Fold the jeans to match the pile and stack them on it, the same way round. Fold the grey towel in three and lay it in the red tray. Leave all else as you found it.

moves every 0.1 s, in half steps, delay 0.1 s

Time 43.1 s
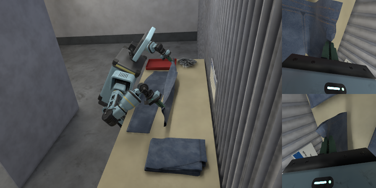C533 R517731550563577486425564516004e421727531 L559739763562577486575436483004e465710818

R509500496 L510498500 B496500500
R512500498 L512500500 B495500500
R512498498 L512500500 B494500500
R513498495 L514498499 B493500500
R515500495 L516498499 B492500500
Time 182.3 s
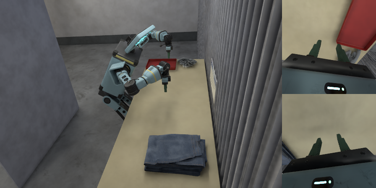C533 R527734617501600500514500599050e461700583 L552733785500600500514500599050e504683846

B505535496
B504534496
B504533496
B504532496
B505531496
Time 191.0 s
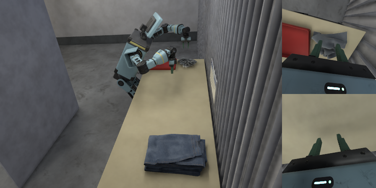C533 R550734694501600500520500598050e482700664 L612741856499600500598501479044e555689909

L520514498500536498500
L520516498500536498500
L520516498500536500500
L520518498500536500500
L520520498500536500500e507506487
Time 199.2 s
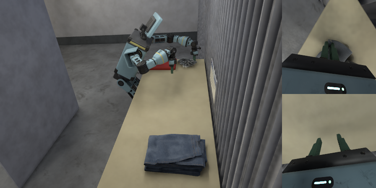C533 R550734694501600500520500598050e482700664 L637782848502600494526494404007e567714884

L497472494502496498500
L495452489
L491434489502496498500
L491426489
L491426487500496500500e498458504
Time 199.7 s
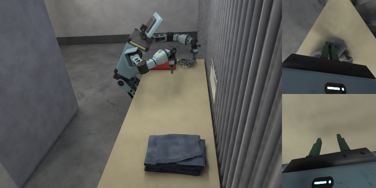C533 R550734694501600500520500598050e482700664 L635770846504600496529495404006e567707887

L491428485498492496500e495458512
L491430485495488491500e492460521
L490432485491484489500
L488428481490482485500
L484432480490482485500
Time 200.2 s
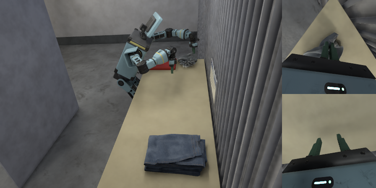C533 R550734694501600500520500598050e482700664 L633750842511599492538488408006e564696893

L482428478489482487500
L482430480489482487500
L482428480489484487500e484462518
L482430480489484487500
L482428478491484487500
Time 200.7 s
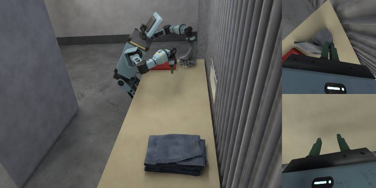C533 R550734694501600500520500598050e482700664 L628733837525596486549475417006e560689899

L484428478489484487500
L484430478489484489500
L484430478489484487500
L484426476488484485500e486466503
L484428476486482482500e484464502
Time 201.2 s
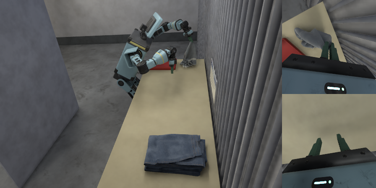C533 R550734694501600500520500598050e482700664 L623713831539590482558461428006e557681901

L484426476486484482500e486468501
L484428476488484485500e488470495
L484426476488484485500e486470495
L484428476486484482500e491476491
L486428476486484482500e497486490
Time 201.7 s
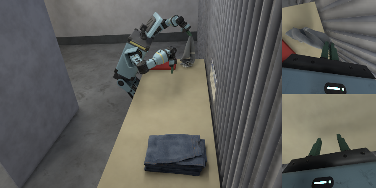C533 R550734694500600500520500598050e482700664 L619693824556580479560443444006e553672901

L487428474488484483500e500484482
L489428475488484483500e500484478
L489426475486484482500e503486474
L491426475484482482500e505490470
L491428473486486482500e505488468
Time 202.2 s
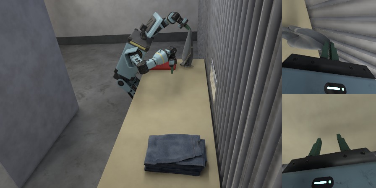C533 R550734694501600500520500598050e482700664 L615671817573566479556426464006e553667894

L493430473488492485500
L493428473487494487500
L493428471487494487500e502486460
L493426469490494485500
L493428469488496485500
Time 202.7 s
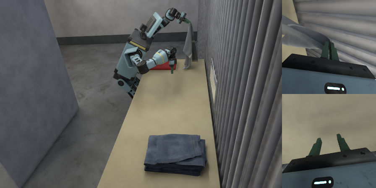C533 R550734694500600500520500598050e482700664 L613651809582553478548415478005e553662884

L491424471486496484500e498484460
L493430471487494487500e499488456
L497444476489494487500
L498458482491496489500
L499478492
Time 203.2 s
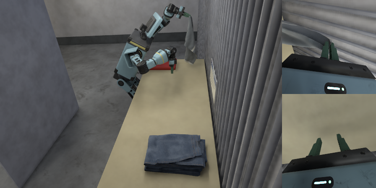C533 R550734694501600500520500598050e482700664 L611634802589540477539409488005e552659875

L498494498498500498500
hold
hold
hold
E499496
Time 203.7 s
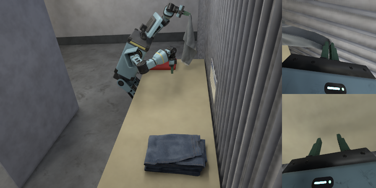C533 R550734694501600500520500598050e482700664 L611631801590538477537407491005e551658874

E492476
E482446
E473420
E470411
E475424
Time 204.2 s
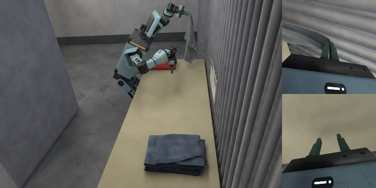C533 R550734694501600500520500598050e482700664 L611631801590538477537407491005e551658874

E485453
hold
hold
hold
hold
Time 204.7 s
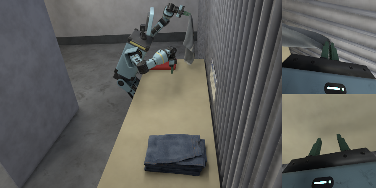C533 R550734694501600500520500598050e482700664 L611631801590538477537407491005e551658874

hold
hold
hold
hold
hold
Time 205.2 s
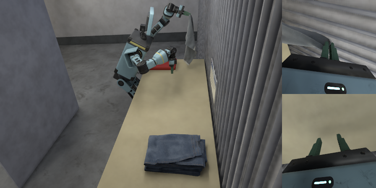C533 R550734694501600500520500598050e482700664 L611631801590538477537407491005e551658874

hold
hold
hold
hold
hold
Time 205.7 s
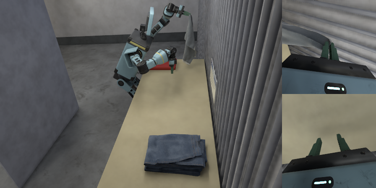C533 R550734694501600500520500598050e482700664 L611631801590538477537407491005e551658874

hold
hold
B499497500
B498494500
B496491500
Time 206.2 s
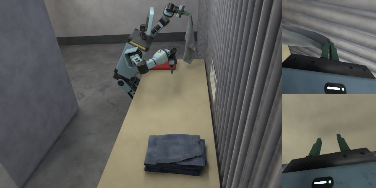C533 R550734694500600500520500598050e482700664 L611631801590538477537407491005e551658874

B495488500
B494485500
B493482500
B492480500
B491477500
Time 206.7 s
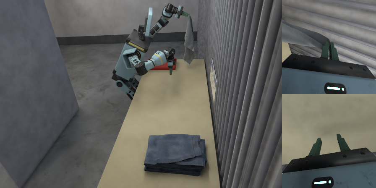C533 R546734687501600500520500598050e478700657 L607631794590538477537407491005e547658867

B491475500
B490472500
B488470500
B487468500
B487467500
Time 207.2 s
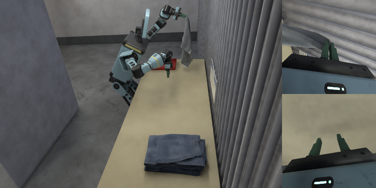C533 R536734672500600500520500598050e467700641 L597631779590538477537407491005e536658851

B487466500
B486465500
B486463500
B485462500
B485461500
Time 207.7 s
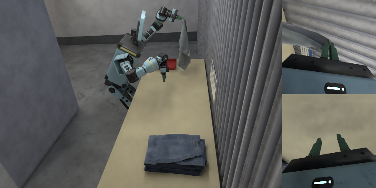C533 R525734655501600500520500598050e456700623 L586631762590538477537407491005e525658833

B485461500
B485461500
B485461500
B485462500
B485462500
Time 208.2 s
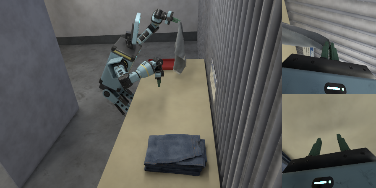C533 R514734637501600500520500598050e446700607 L575631744590538477537407491005e515658817

B486463500
B486464500
B487466500
B487467500
B488468500
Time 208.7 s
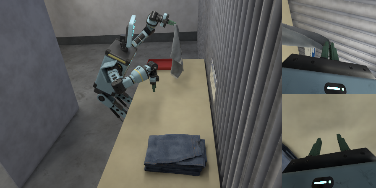C533 R501734617501600500520500598050e432700586 L562631724590538477537407491005e501658796

B489471500
B489473500
B490475500
B491477500
B492480500
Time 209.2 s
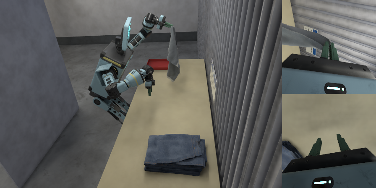C533 R493734605501600500520500598050e425700575 L554631711590538477537407491005e494658785

B494483500
B495486500
B495488500
B496491500
B498495500
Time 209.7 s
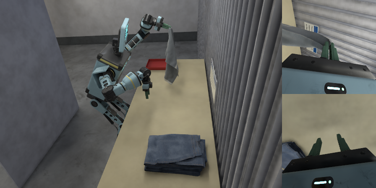C533 R488734596501600500520500598050e420700567 L549631703590538477537407491005e489658777

hold
hold
hold
hold
hold
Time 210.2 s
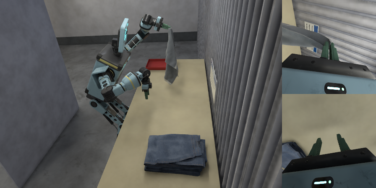C533 R487734595501600500520500598050e419700566 L548631702590538477537407491005e488658775

hold
hold
hold
L498500498494498500500
L498500498488496503500
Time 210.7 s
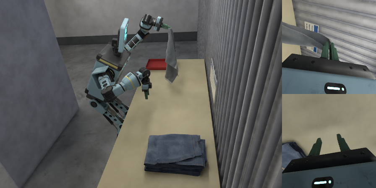C533 R487734595501600500520500598050e419700566 L548631702590538477537407491005e488658775

L498500498480494503500
L498498496474492503500
L498498494472490505500
L496498494472490505500
L498500496474490505500
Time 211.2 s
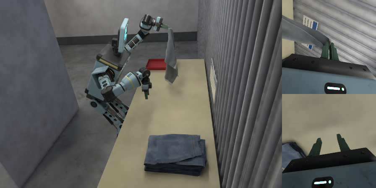C533 R487734595501600500520500598050e419700566 L547631701590536476540410514005e490659775

L498500496472490505500
L498500496472492505500
L498498496472492503500
L498498496472490503500
L496500494472490505500
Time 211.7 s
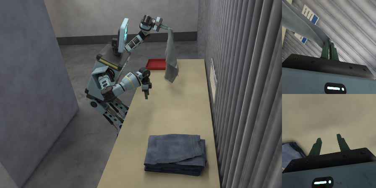C533 R487734595501600500520500598050e419700566 L547631700590534474542417538005e491661774

L496500494474492505500e500500498
L498500496474492505500
L498498496472490503500
L498498494472490503500
L496500494474492505500
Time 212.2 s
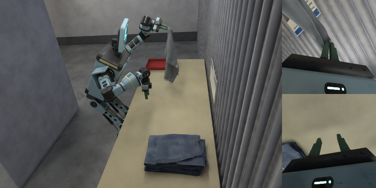C533 R487734595501600500520500598050e419700566 L546631699591532474541432561005e492662773

L496500496472492505500
L498500496472490505500
L498498496474490505500
L498498496472490505500
L498500496472490503500
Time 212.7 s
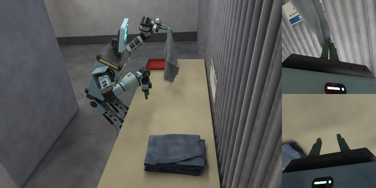C533 R487734595501600500520500598050e419700566 L545631697592530474538453580005e493664771

L496500496472490503500
L496498496472492505500e502502496
L498498496472492505500
L498500496474490505500
L498502496474490505500
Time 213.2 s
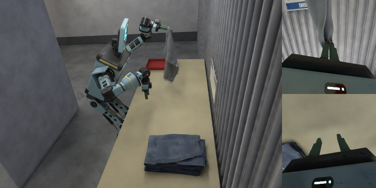C533 R487734595501600500520500598050e419700566 L544631696593528475531480593005e494666769

L498498496474492503500
L498498496478494503500
L498500498484494503500
hold
L500500498498500500500
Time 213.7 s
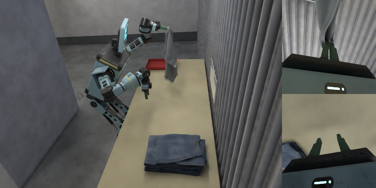C533 R487734595501600500520500598050e419700566 L544631696594526476525499597005e495667767

hold
hold
hold
hold
hold
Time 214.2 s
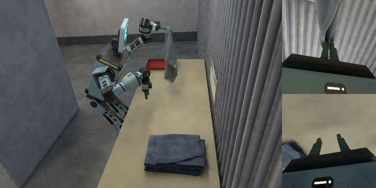C533 R487734595501600500520500598050e419700566 L544631695593526476525500597005e495667767

hold
hold
hold
R500498500
R500492500e504504500 L500502500e500494506
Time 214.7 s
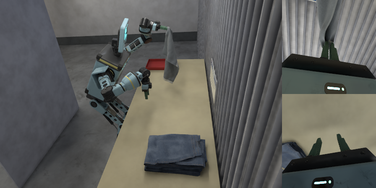C533 R487734595501600500520500598050e419700566 L544631695593526476525500597005e495667767

R500486500e506506502 Le500492510
R500482500e504500502 Le502492508
R500478500e504492502 Le504492508
R500472500500500498500e502486502 L500502502e504488510
R500468500e502482502 L502504502e505488512
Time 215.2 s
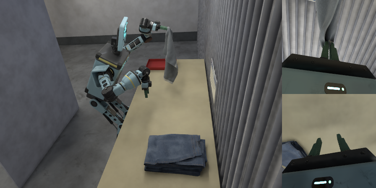C533 R487729595501600500520500598050e421700566 L544631695594526476525500597005e495665769

R500464500e502476504 Le505486512
R500462500e502472506 Le503482512
R500460500e502468506 Le501480514
R500458502e500464506 L502504498e499480514
R500456502e500464506 Le497478514
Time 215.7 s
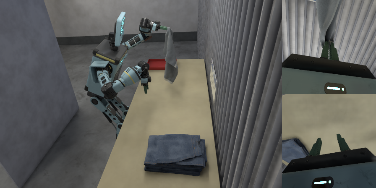C533 R487719595501600500520500598050e421693567 L544631696594526476525500597005e496660773

R500456500e500466508 L500502500e495480514
R500456500500500498500e498464508 Le493480514
R500456500e496464508 Le491478512
R498460500e498468510 Le488480511
R500462500e499466512 Le484478511
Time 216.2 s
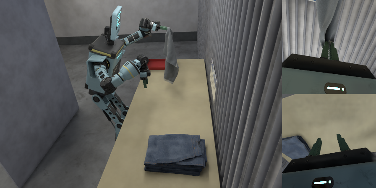C533 R487707595502600500520499598050e421683569 L544631695594526476525500597005e494655776

R500466500e495466514 L500500500e481474513
R500472500e495468516 L500502500e476474511
R500478500e495474514 L500498500e478478509
R500484500e499484512 L500500500e482486505
R500490500500500502500e503494512 L500502500e488492505
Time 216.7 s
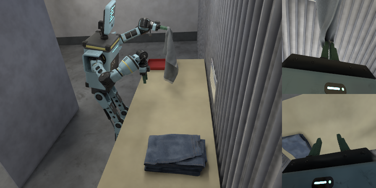C533 R487697595502600500520499598050e419674573 L544630695594526476525500597005e489648779

R502490500e504496510 L498492500e490490502
R502498500e504500506 Le494494502
R500502500500500502500 L498498502
R500498500
hold
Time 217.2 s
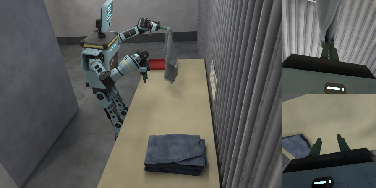C533 R487697595500600501520499598050e420674575 L544631695593527476525500597005e487646780

L498494500
hold
hold
hold
hold
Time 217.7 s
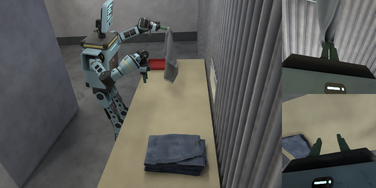C533 R487696595500600501520499598050e420674575 L544631695593526476525500597005e487646780

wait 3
E498512
E495537
E491564
E489578
E490569
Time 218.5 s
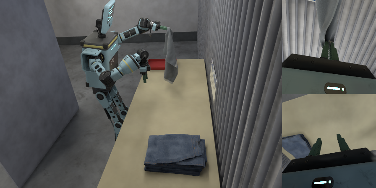C533 R487696595500600501520499598050e420674575 L544631695593526476525500597005e487646780

E494544
hold
hold
hold
hold
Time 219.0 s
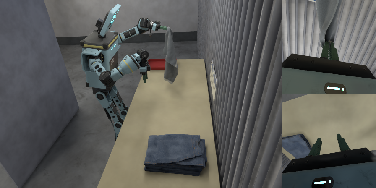C533 R487696595500600501520499598050e420674575 L544631695593526476525500597005e487646780

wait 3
R505498514499500492500
R513496531498500484500e496496498
R521494546498498478500e498496498
R526490560497498470500
R526492566497498468500
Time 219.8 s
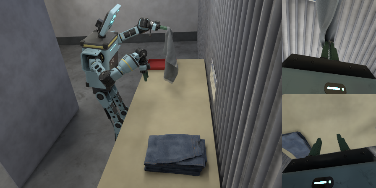C533 R490695601511599499520499598050e420673575 L544630695594526476525500597005e486646780

R526488566499498468500
R526490564499498468500
R524490564499498468500
R524490564499496468500
R524490564499496468500
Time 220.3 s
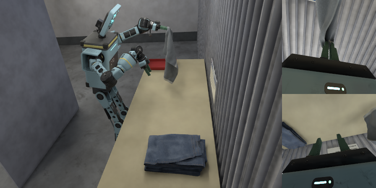C533 R497693619540592496518496598050e422676576 L544631695593526476525500597005e487646780

R522490562497498468500
R522490564497498468500
R520488566499498468500
R521488570499498466500e533510525
R521488572497500466500e539508530
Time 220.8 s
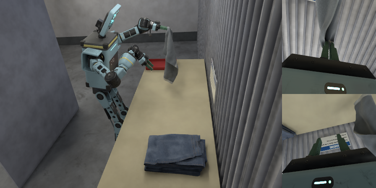C533 R504690636566575495514495599050e429680581 L544631695593526476525500597005e487646780

R521486574497500468500e544512540
R519486572497500468500e544516544
R517488571497500468500e545516546
R517490571497500468500e545518550
R517486571497500468500e541516554
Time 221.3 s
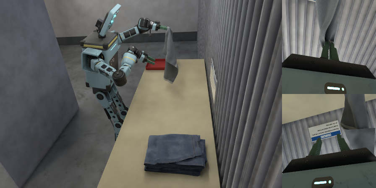C533 R510687656585552492513494599050e441683592 L544631695593526476525500597005e487646780

R517486569495500468500e537514555
R517490567495502468500e536514557
R519494569495506472500e543512572
R519492574494512478500e549506588
R520492578492514481500e548500600
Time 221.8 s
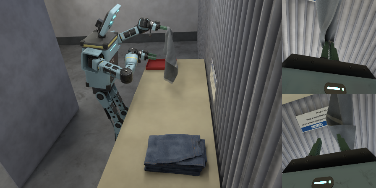C533 R515684675596525487514496599050e452687608 L544631695593526476525500597005e486646780

R518490581492516481500e540494605
R518494579492516481500e532494607
R517494577492516481500e524494602
R514496561494514484500e514496585
R510496543495510488500e508496562
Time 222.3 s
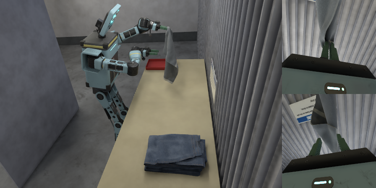C533 R521683697596505472528500596050e462686636 L544631695593526476525500597005e486646780

R504496522497504494500
R501500506
hold
R500500500500500500500
hold
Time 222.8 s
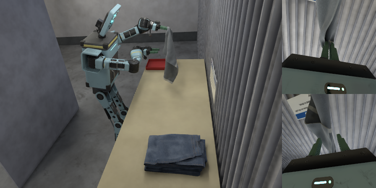C533 R522682703594500467533500594050e463686645 L544631695593526476525500597005e486646780

hold
hold
hold
hold
hold
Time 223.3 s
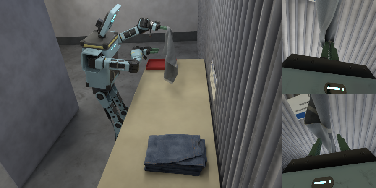C533 R522682703594500467533500594050e463686645 L544631695593526476525500597005e486646780

hold
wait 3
R508500495
R517500492500502500500
R529502487
R535502485500502500500
